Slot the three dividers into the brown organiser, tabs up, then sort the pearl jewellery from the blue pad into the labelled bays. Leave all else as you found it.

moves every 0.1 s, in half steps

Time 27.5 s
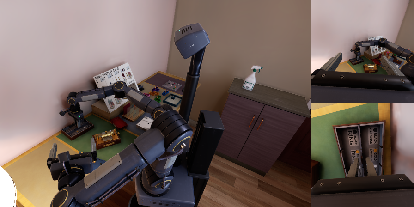C532 R381720500500600500420500560022e457645515 L440619365468507594595500532110e519579344

R523418493499502503500
R549426483495502504500
R579438475492504506500
R600452468492506506500
R603458466493508508500e582434550
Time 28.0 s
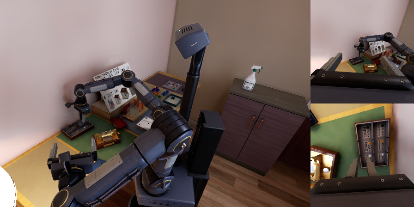C532 R395703496495600496422499562022e470627524 L440619365468507594595500532110e519579344

R605460465491508509500e585438543
R605460469490506507500e590438535
R607460482490506507500e597438527
R608462495490506507500
R609464514488508508500
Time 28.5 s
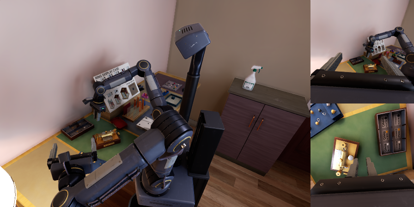C532 R422693490487599489426498567022e494611533 L440619365468507594595500532110e519579344

R603468530488508508500
R599472548490506507500e632450498
R593476560490506507500e630458489
R584482568490506507500e619462476
R573484569492504506500e600468468
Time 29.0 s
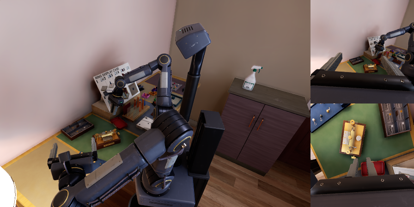C532 R446686502480596482430499572022e527597531 L440619365468507594595500532110e519579344

R570486573494504505500e593482471
R570486571494506505500e590498484
R562488564493506503500e578510491
R548492548495504503500
R526496527
